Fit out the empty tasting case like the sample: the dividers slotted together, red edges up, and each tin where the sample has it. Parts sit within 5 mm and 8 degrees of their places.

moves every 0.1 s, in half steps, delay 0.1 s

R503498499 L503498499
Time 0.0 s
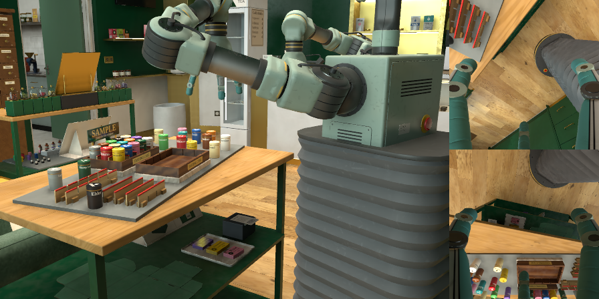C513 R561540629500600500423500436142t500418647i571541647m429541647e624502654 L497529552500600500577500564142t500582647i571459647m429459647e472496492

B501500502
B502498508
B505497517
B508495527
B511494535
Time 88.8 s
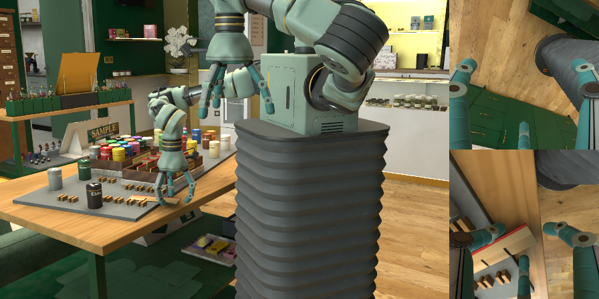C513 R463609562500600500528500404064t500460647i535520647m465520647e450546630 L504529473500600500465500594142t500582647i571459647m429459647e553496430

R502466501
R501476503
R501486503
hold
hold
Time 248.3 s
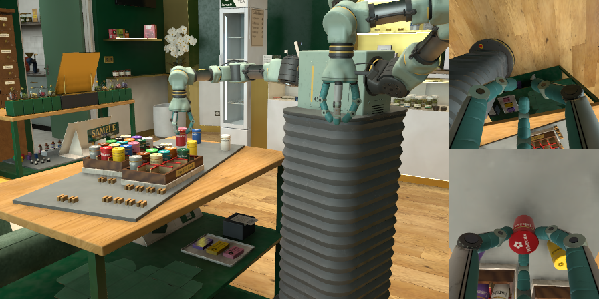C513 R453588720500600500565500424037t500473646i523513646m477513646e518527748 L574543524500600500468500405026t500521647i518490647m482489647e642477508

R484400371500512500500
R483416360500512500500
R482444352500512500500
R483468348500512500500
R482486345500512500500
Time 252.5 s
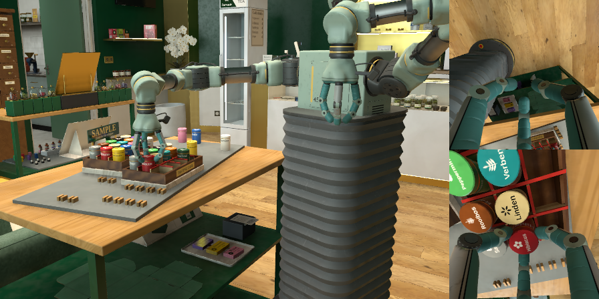C513 R438589601499600500536500407037t500473646i523513646m477513646e477527661 L574543523500600500468500405026t500521647i518490647m482489647e643477508

hold
hold
Rt500512496i488491495m513492494
R502494501t500504499i496497499m505497499
Rt500499500i501500500m499500500
R504490501t500498500i501501500m498501500
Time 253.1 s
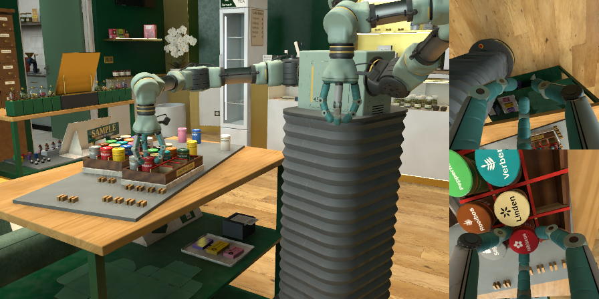C513 R438589601499600500536500407039t500472647i524513647m477513646e477527661 L574543523500600500468500405026t500521647i518490647m482489647e643477508

R503480503t500497500i502502500m497501500
R503468503t500496500i503502500m497502500
R502456507
R504450514500502500500i503502500m497502500
R504460539500508500500
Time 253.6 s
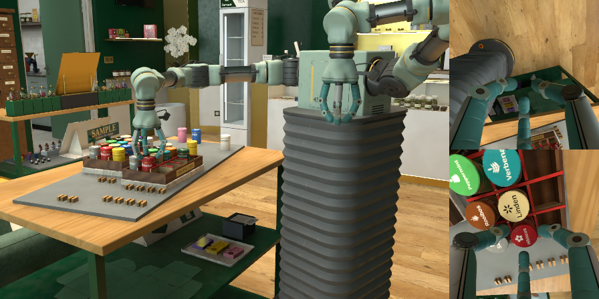C513 R438585601499600500536500407048t500467647i527515647m473515647e477525661 L574543523500600500468500405026t500521647i518490647m482489647e643477508

R508476568500512500500
R511492606500520500500
R514496634500524500500
R515498653501528498500
R517498660501528498500
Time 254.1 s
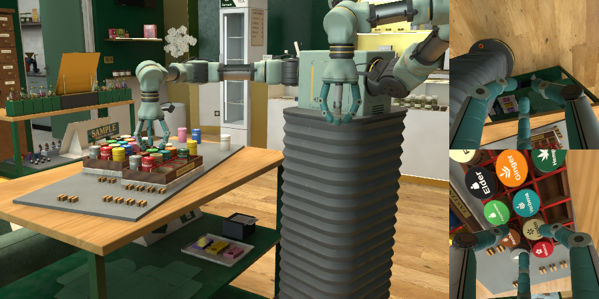C513 R439581616499600500527500404051t500466647i529517647m471517647e477523677 L574543523500600500468500405026t500521647i518490647m482489647e643477508

R517498660501530498500
R517498660500530500500
R517496658500530500500
R517496658500528500500
R517496658500528500500
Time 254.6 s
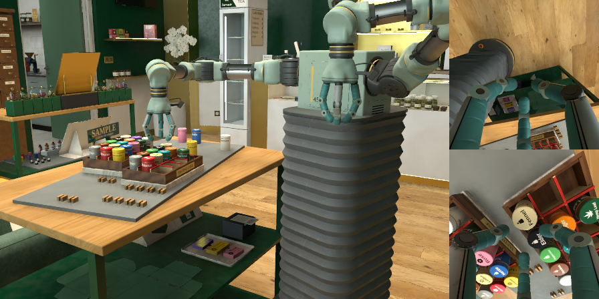C513 R442581653499600500504500400051t500466647i529517647m471517647e484523707 L574543523500600500468500405026t500521647i518490647m482489647e643477508

R517498660500530500500
R517498660500530500500
R517498658501530498500
R517496658501528498500
R517496658501530498500
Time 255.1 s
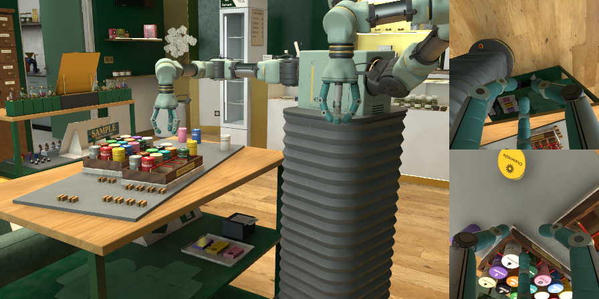C513 R445581687500600500482500402051t500466647i529517647m471517647e498523730 L574543524500600500468500405026t500521647i518490647m482489647e642477508

R517496658500530500500
R517496658502530501500e562500555
R517496658502528501500e558502548
R517496658502528501500e551504539
R517496658500528500500e544502533
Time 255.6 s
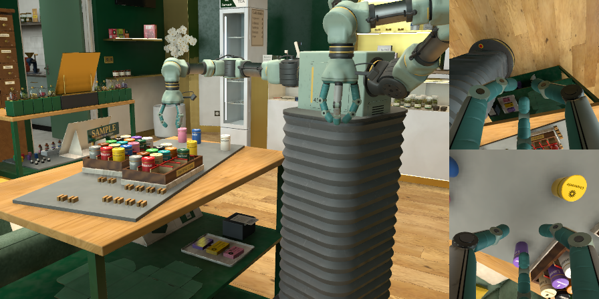C513 R447581720500600500462500407051t500466647i529517647m471517647e512522744 L574543524500600500468500405026t500521647i518490647m482489647e642477508

R515496658500530500500
R517498658500530500500
R516502656502530501500
R516518648502528501500
R515534633502524501500
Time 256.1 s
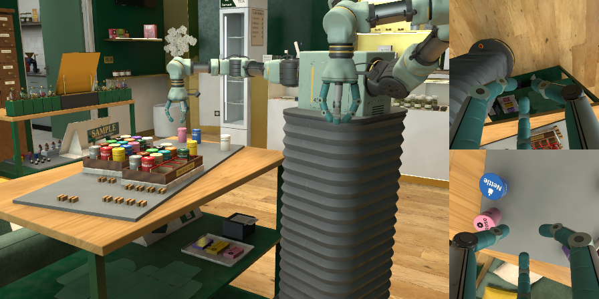C513 R449581750500600499445500417051t500466647i529517647m471517647e520522749 L574543524500600500468500405026t500521647i518490647m482489647e642477508

R512542600502518501500
R509536570502512501500
R505520537
R503508516502504501500
hold
